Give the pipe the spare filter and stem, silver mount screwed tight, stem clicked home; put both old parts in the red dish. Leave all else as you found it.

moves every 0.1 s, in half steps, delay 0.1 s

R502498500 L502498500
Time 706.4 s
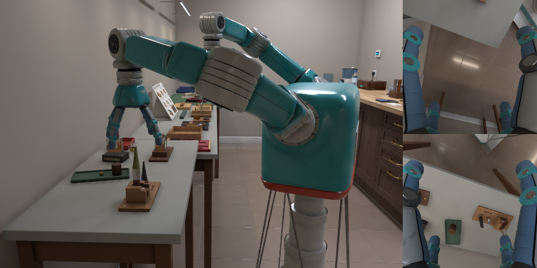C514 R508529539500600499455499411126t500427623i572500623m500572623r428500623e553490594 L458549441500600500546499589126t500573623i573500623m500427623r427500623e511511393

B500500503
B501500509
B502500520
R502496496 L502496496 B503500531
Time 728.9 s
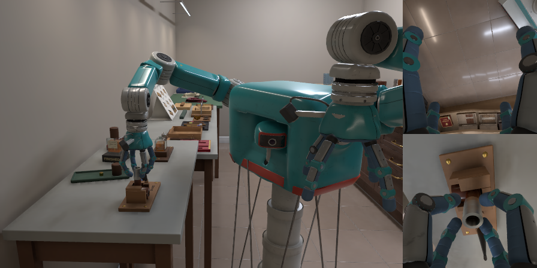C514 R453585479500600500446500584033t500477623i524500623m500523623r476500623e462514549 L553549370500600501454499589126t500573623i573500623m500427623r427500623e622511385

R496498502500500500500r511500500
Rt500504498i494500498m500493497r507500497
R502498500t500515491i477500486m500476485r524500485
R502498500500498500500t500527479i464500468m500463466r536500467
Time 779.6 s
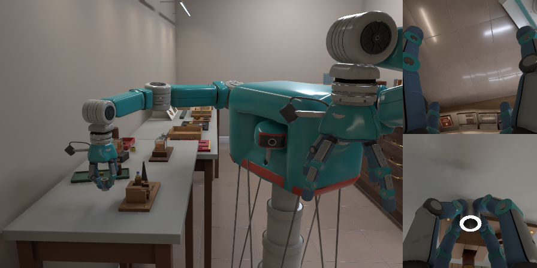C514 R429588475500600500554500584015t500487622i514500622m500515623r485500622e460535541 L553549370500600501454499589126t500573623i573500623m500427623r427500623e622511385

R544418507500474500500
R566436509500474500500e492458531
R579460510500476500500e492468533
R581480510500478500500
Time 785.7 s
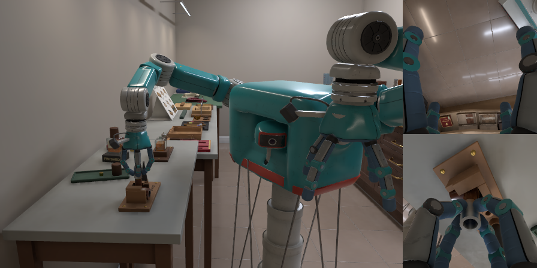C514 R453585478500600500477500597017t500486623i515500623m500516623r485500623e461515549 L553549370500600501454499589126t500573623i573500623m500427623r427500623e622511385

R500498500500474500500t500497500i502500500m500503500r497500500
R500498500502450500500t500497500i503500500m500503500r497500500e500504498
R500498500502426500500t500494500i506500500m500505500r494500500
R502496500500408500500
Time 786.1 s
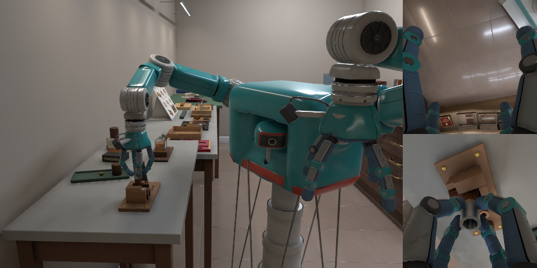C514 R452585478500600500452500587024t500482623i518500623m500519623r481500623e461516549 L553549370500600501454499589126t500573623i573500623m500427623r427500623e622511385

R500496502500402498500m500503500r497500500
R500498502502400498500e496512502
R502498500500400500500
R502498500500400500500
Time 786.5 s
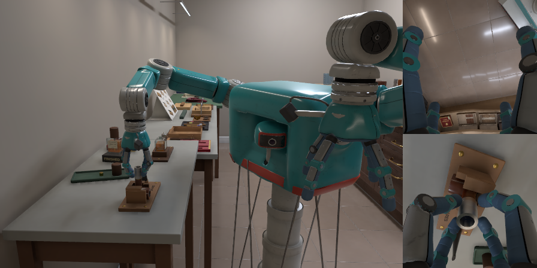C514 R452585479500600500409500541031t500478623i522500623m500523623r478500623e460519549 L553549370500600501454499589126t500573623i573500623m500427623r427500623e622511385

R502498502500400500500
R502498500500400500500e498508502
R502498500502398500500
R502496500502398500500
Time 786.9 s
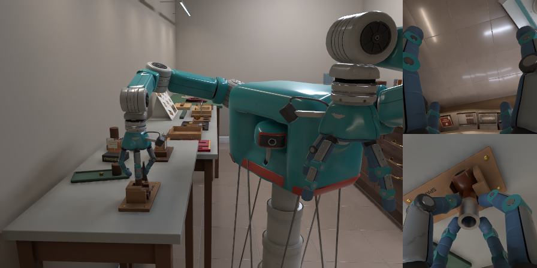C514 R452585479500600500409500458032t500478623i523500623m500523623r478500623e458522550 L553549370500600501454499589126t500573623i573500623m500427623r427500623e622512385

R502496500502400498500
R500498500500400498500
R502498500500398500500e498506502
R502498502500398500500
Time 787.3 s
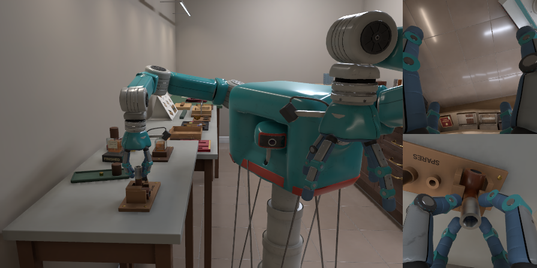C514 R452585478500600500464500407032t500478623i523500623m500523623r478500623e458525550 L553549370500600501454499589126t500573623i573500623m500427623r427500623e622511385

R502496502502400500500
R500498500502400500500
R500498500500400500500e498508498
R502498500500400498500
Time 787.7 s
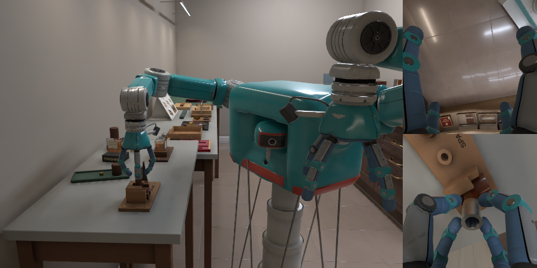C514 R452585478500600500539500408032t500478623i523500623m500523623r478500623e457527551 L553549370500600501454499589126t500573623i573500623m500427623r427500623e622511385

R502496502500400498500
R502498502500400500500e498508500
R500498500500400500500
R502496500500404500500
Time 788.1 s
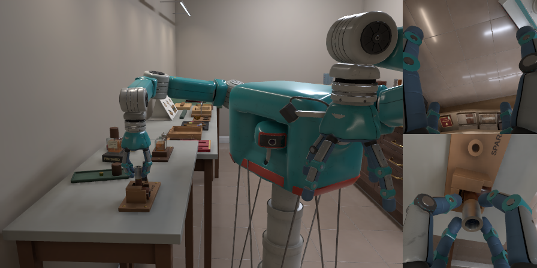C514 R452585479500600500591500460032t500478623i523500623m500523623r478500623e457529551 L553549370500600501454499589126t500573623i573500623m500427623r427500623e622511385

R502496500500424500500
R502498502500448500500e500498500
R502498502500474500500
hold
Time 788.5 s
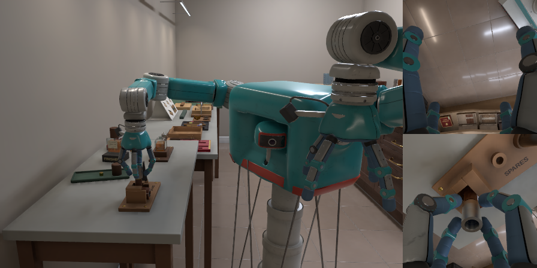C514 R452585478500600500600500509032t500478623i523500623m500523623r478500623e457529551 L553549370500600501454499589126t500573623i573500623m500427623r427500623e622511385

hold
R498496500500506502500t500504500i497500500m500495500r503500500
R494496500502514502500t500509500i490500500r510500500
R496496502500530500500t500504500m500495500
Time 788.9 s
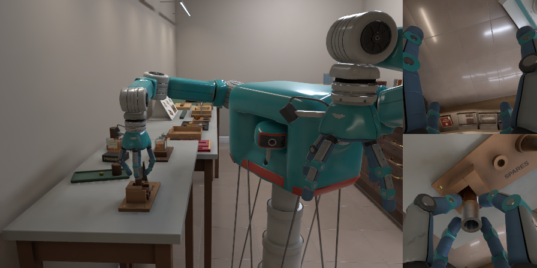C514 R452585479500600500600500508031t500478623i522500623m500522623r478500623e457529551 L553549370500600501454499589126t500573623i573500623m500427623r427500623e622511385

R500498502500550500500t500505500i495500500m500494500r504500500
R502498502500576500500t500503500i500500499m500497500
R502498500500598502500t500516491i477500486m500477486r523500486e502492500
R502498500498608502500t500528478i460500465m500460465r540500465
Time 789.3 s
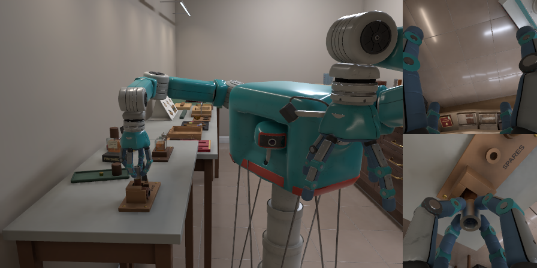C514 R452585479500600500592500461019t500485623i517500623m500518624r483500623e457528551 L553549370500600501454499589126t500573623i573500623m500427623r427500623e622511385

R502496500498610502500t500533470i456500454m500456453r544500453e502488500
R500496502498610500500t500531473i458500457m500458456r542500456
R500496500500610500500t500531472i458500455m500457454r543500454
R502498500500610500500t500531471i457500453m500456452r543500452e504486498
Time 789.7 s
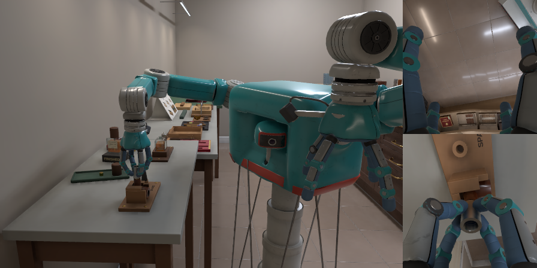C514 R452585479500600500534500406015t500488621i514500622m500516622r486500622e457527550 L553549370500600501454499589126t500573623i573500623m500427623r427500623e622511385

R502498500498610502500i457500452m500456451r543500451
R502496500498610502500
R502498502500612502500t500532470i457500450m500456449r544500449
R500498500500610502500t500533469i456500449m500455447r544500448e504488498
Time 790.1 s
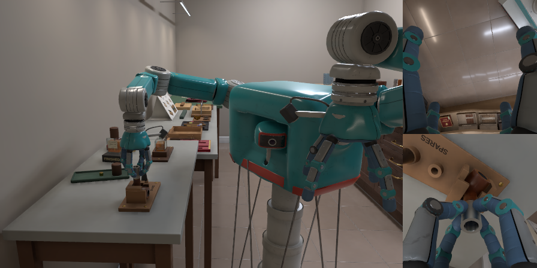C514 R452585479500600500453500412015t500488621i514500622m500516622r486500622e458524550 L553549370500600501454499589126t500573623i573500623m500427623r427500623e622511385

R500496500498610500500i456500448r544500447
R502496500498612500500
R502498502498610502500e504484498
R502498500498608502500
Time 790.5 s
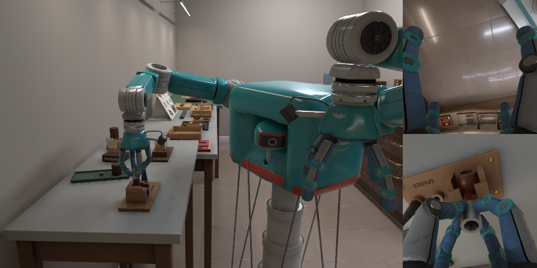C514 R452585479500600500403500476015t500488621i514500621m500516622r486500622e459521550 L553549370500600501454499589126t500573623i573500623m500427623r427500623e622511385

R502496500498610502500
R502496502500610500500e506484496
R502496502500610500500
R500496500498610502500
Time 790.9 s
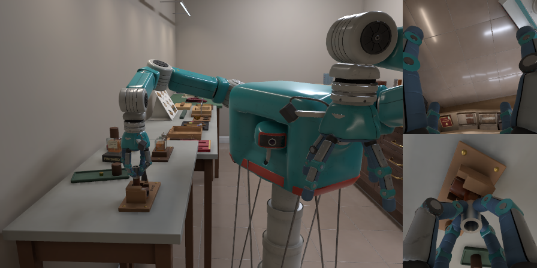C514 R452585479500600500411500546015t500488621i514500621m500516622r486500622e460519549 L553549370500600501454499589126t500573623i573500623m500427623r427500623e622511385

R500498500498606502500e506484496
R502498502500582500500
R502498500500554500500
R502496502500526500500
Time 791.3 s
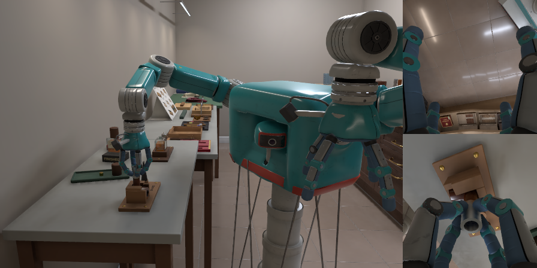C514 R452585478500600500466500594015t500488621i514500621m500516622r486500622e461516548 L553549370500600501454499589126t500573623i573500623m500427623r427500623e622511385

R502496502
hold
hold
R502496502500504500500t500519487i471501479m500469478r530501478
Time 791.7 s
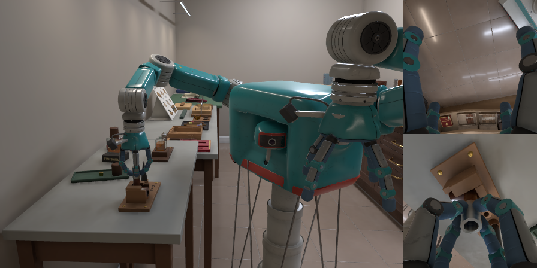C514 R452585478500600500477500597015t500488621i514500621m500516622r486500622e461515548 L553549370500600501454499589126t500573623i573500623m500427623r427500623e622511385

Rt500499500i499500500m500499500r501500500
Rt500499500i501500500m500501500r499500500
R502496500500494502500t500498500i502500500m500502500r498500500
R500496500500474500500t500498499i502500499m500503499r498500499
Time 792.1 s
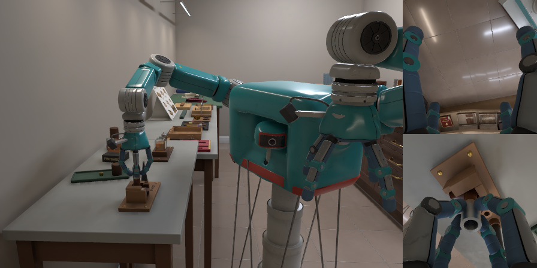C514 R452585479500600500477500597020t500485622i517500622m500518623r483500623e461515548 L553549370500600501454499589126t500573623i573500623m500427623r427500623e622511385

R502496500500450500500t500495500i505500500m500504500r495500500
R502498502500426500500t500493501i506500500m500504500r494500500
R502498502500408500500i505500501e496508502
R500498500502402498500
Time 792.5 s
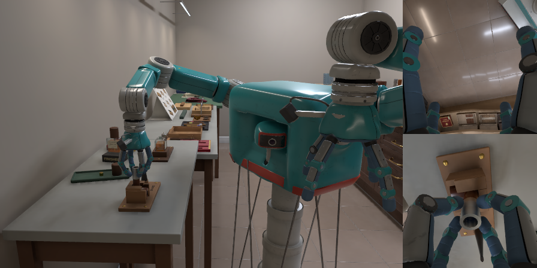C514 R452585479500600500439500579029t500480622i521500622m500522623r479500622e460517549 L553549370500600501454499589126t500573623i573500623m500427623r427500623e622511385

R500496500502400500500
R502498500500398500500t500499501
R502498502500398498500
R502498502502398498500e498508500
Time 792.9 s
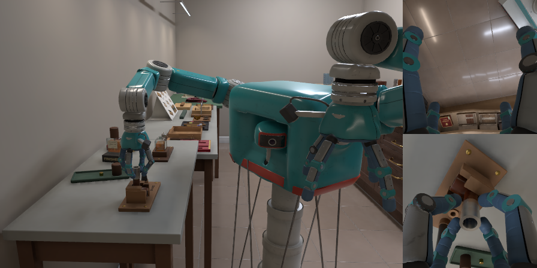C514 R452585479500600500401500515032t500477623i523500623m500523623r477500623e459520550 L553549370500600501454499589126t500573623i573500623m500427623r427500623e622511385

R502498500502400500500
R502496498500400500500
R502498500500400498500
R500498502500400500500r500500501
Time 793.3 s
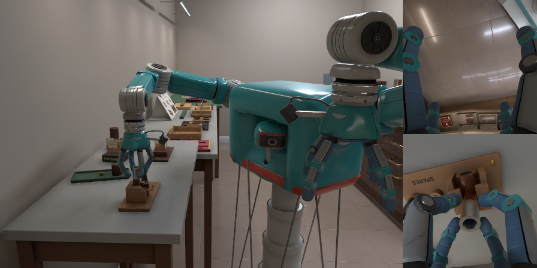C514 R452585478500600500418500442033t500477623i523500623m500523623r477500623e458523550 L553549370500600501454499589126t500573623i573500623m500427623r427500623e622511385

R502498502502398500500e498508498
R502496500502398500500
R502496500500400500500
R500498502500400498500
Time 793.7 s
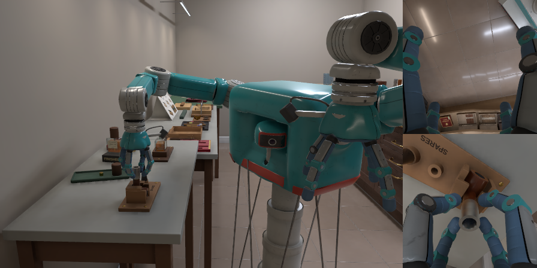C514 R452585478500600500481500402033t500477623i523500623m500523623r477500624e458525550 L553549370500600501454499589126t500573623i573500623m500427623r427500623e622511385

R500498502502398498500e500504502
R502498500502398500500
R502496498500398500500
R502498500500400500500
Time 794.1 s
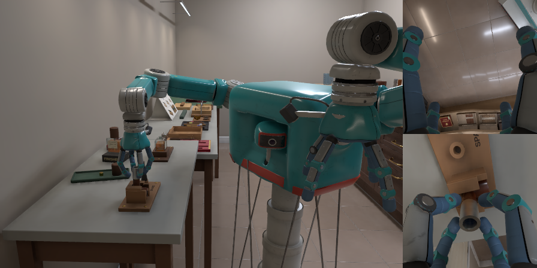C514 R452585478500600500555500416033t500477623i523500623m500523623r477500624e457527551 L553549370500600501454499589126t500573623i573500623m500427623r427500623e622511385

R502498502502400500500
R502496500502400500500e500504502
R502496500500402498500
R500498502500424498500
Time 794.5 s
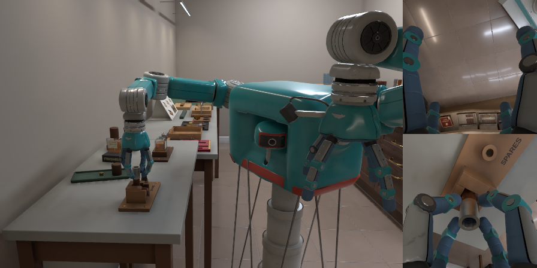C514 R452585478500600500597500477033t500477623i523500623m500523623r477500624e457529551 L553549370500600501454499589126t500573623i573500623m500427623r427500623e622511385

R500498502500450500500
R502496500500474500500
hold
hold
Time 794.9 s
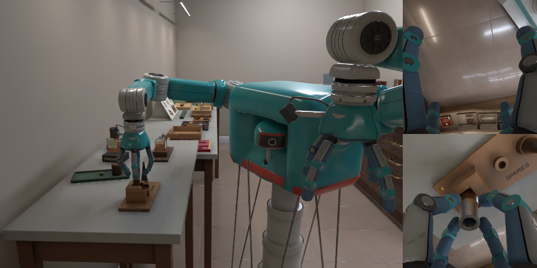C514 R452585479500600500600500510033t500477623i523500623m500523623r477500624e457530551 L553549370500600501454499589126t500573623i573500623m500427623r427500623e622511385

hold
R500496502500506502500t500509500i492500500m500492500r506500500
R498494502500514502500t500510500i490500500m500490500
R498494502500532500500t500506500i495500500m500495500r506500500e502488500
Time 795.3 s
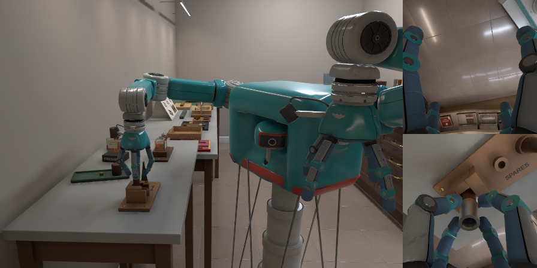C514 R451585479500600500600500505022t500483624i518500623m500518623r480500624e457530551 L553549370500600501454499589126t500573623i573500623m500427623r427500623e622511385

R500496500500550500500t500504500i495500500m500494500r506500500
R502498500500572502500t500509496i490500495m500488494r511500495
R502498500498590502500t500523485i470500479m500469478r530500479
R502498502498598500500t500526482i466500474m500465473r533500474
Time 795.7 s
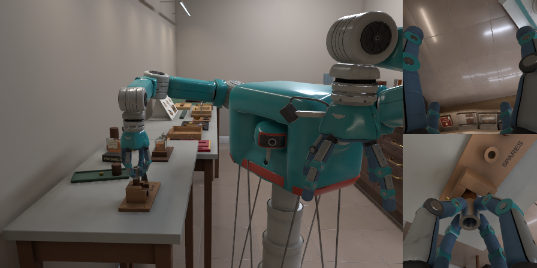C514 R451585479499600500589501454017t500486623i515500623m500516623r484500623e457528551 L553549370500600501454499589126t500573623i573500623m500427623r427500623e622511385

R502498502498600500500t500521486i472500480m500470479r527500481e502488502
R502496500500602500500t500520487i473500481m500471480r526500482
R502496500500602502500
R502498500498600502500i472500481
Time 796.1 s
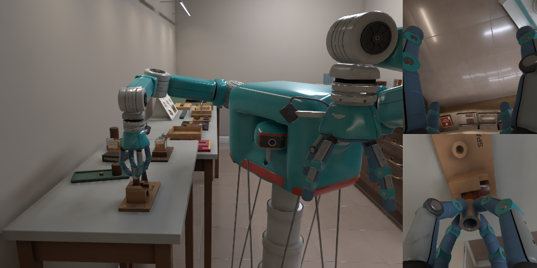C514 R451585479500600500541500409016t500486623i514500622m500515623r485500622e457527551 L553549370500600501454499589126t500573623i573500623m500427623r427500623e622512385

R500498502498600500500e502488502
R500496502498600500500t500521487m500470479r527500482
R502496500500600502500
R502498500500600500500
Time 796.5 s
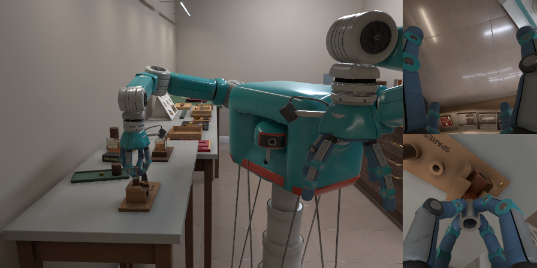C514 R451585479500600500459500409016t500486623i514500622m500515623r485500622e458524550 L553549370500600501454499589126t500573623i573500623m500427623r427500623e622511385

R502498500498600500500e502492500
R502498502498600502500
R502496502500600502500e504486498
R500496500500600500500
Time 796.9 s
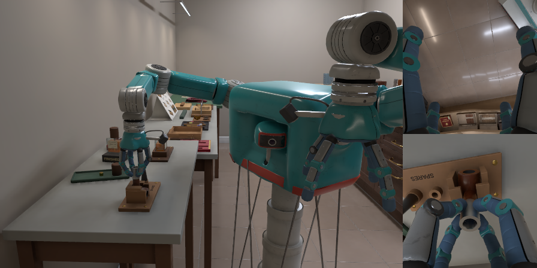C514 R451585479500600500407500462016t500486623i514500622m500515623r485500622e458522550 L553549370500600501454499589126t500573623i573500623m500427623r427500623e622511385

R500498500498600500500
R502498502498600502500e504484498
R502496502500600502500
R502496500500600500500
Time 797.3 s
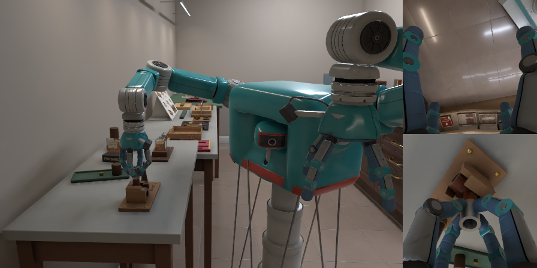C514 R451585479500600500407500536016t500486623i514500622m500515623r485500622e459519550 L553549370500600501454499589126t500573623i573500623m500427623r427500623e622511385

R502498500498600500500m501471480r526500483e506484496
R502498502498600502500
R502496502500596502500m501471480
R502496502500576500500m501471480
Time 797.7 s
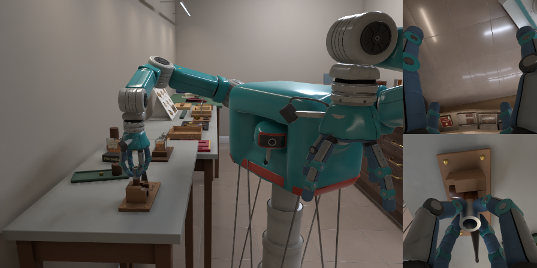C514 R451585479500600500448500586016t500486623i514500622m500515623r485500622e460517549 L553549370500600501454499589126t500573623i573500623m500427623r427500623e622511385

R500498500500552500500m501471480
R500498502500526500500m501471480
Rm501471480
Rm501471480
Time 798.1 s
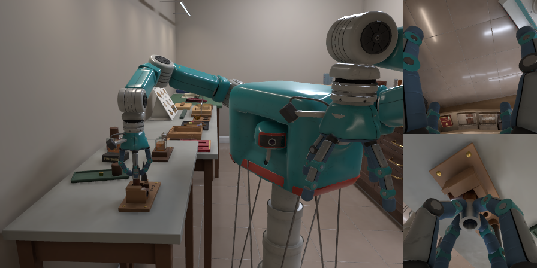C514 R451585479500600500479500598016t500486623i514500622m500515623r485500622e461516549 L553549370500600501454499589126t500573623i573500623m500427623r427500623e622511385

Rm502471480
Rt500516491i479500487m501477486r520500488
R502496500500504500500t500506497i492500496m500491496r507500496
R502496500500506500500t500499500i501500500m500501500r499500500
R502496500500500502500t500498500i502500500m500502500r498500500
R502496502500492502500t500497500i503500500m500503500r497500500
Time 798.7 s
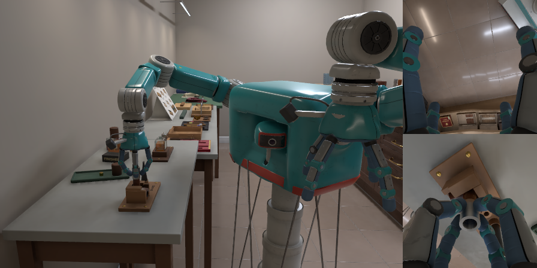C514 R451585479500600500481500598019t500484623i516500623m500517623r483500623e461516549 L553549370500600501454499589126t500573623i573500623m500427623r427500623e622511385

R502496502500474500500t500496500i504500500m500503500r497500500
R500498500500452498500t500494500i506500500m500505500r495500500
R500498500500426498500m500504500r497500500e496510500
R502498500502406500500
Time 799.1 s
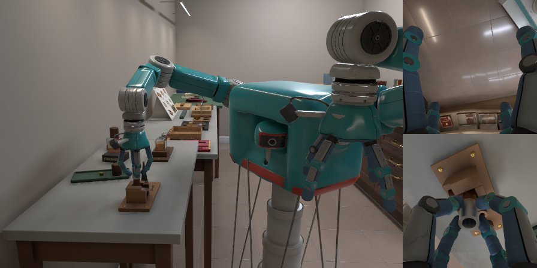C514 R451585479500600500462500592026t500480623i519500623m500520623r480500623e460517549 L553549370500600501454499589126t500573623i573500623m500427623r427500623e622511385

R502498500502400500500
R502498500500398500500
R502498502500398498500r499500501e496510504
R502496502502398498500
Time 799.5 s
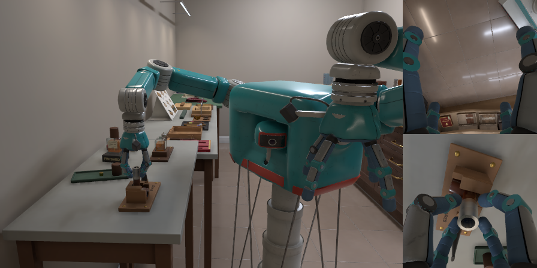C514 R451585479500600500406500534032t500477623i523500623m500523623r478500623e459520550 L553549370500600501454499589126t500573623i573500623m500427623r427500623e622511385

R502496500502398500500r499500500
R502498500500398500500
R502498500500398500500e496512502
R500498500502398500500
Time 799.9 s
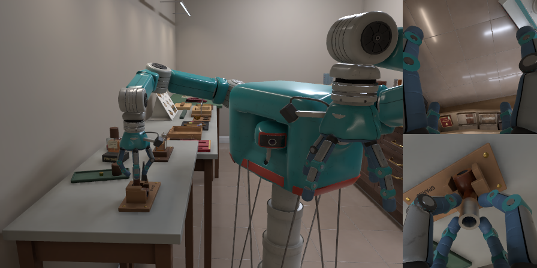C514 R451585479500600500406500467032t500477623i523500623m500523623r477500623e458523550 L553549370500600501454499589126t500573623i573500623m500427623r427500623e622511385

R502498500502398498500
R502498502502398498500e498510502
R500496502500398500500
R502496502500396500500
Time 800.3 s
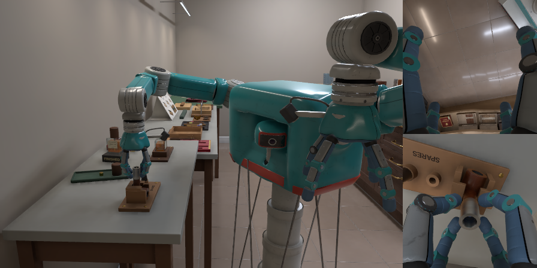C514 R451585479500600500464500407032t500477623i523500623m500523623r477500623e457526551 L553549370500600501454499589126t500573623i573500623m500427623r427500623e622511385

R502498500502398498500e500504500
R500498500502398500500
R502496500500398500500
R502498500500398500500
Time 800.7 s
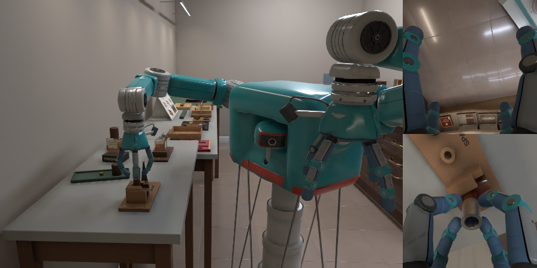C514 R451585479500600500531500405032t500477623i523500623m500523623r477500623e457526551 L553549370500600501454499589126t500573623i573500623m500427623r427500623e622511385

R502498500502398500500
R502498500502396500500e500502496
R502496500502398498500
R500496502500398498500
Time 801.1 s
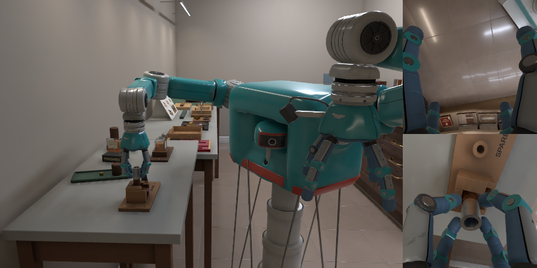C514 R451585479500600500593501463032t500477623i523500623m500523623r477500623e457529551 L553549370500600501454499589126t500573623i573500623m500427623r427500623e622511385

R500498502500398500500
R502498502502398500500
R502496500502396500500e500504500
R502496500500402500500
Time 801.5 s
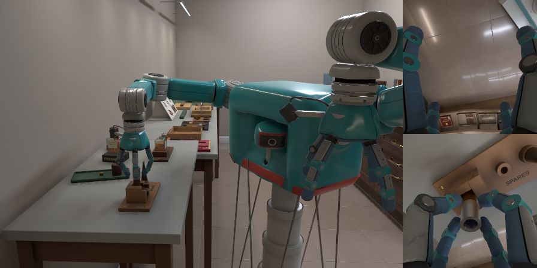C514 R451585479500600500592500538032t500477623i523500623m500523623r477500623e457531551 L553549370500600501454499589126t500573623i573500623m500427623r427500623e622511385

R502496500500424500500
R502498502500448498500
R500498500500472500500
hold
